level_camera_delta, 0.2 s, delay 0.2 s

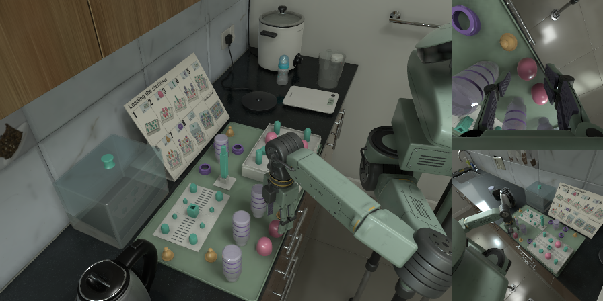R 125 775 641, 0 100 0, 52 0 -85, 59. Base. Camera 1701, -1 64 77, 100 2 0

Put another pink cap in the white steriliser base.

R500529500500500500502 B500500500
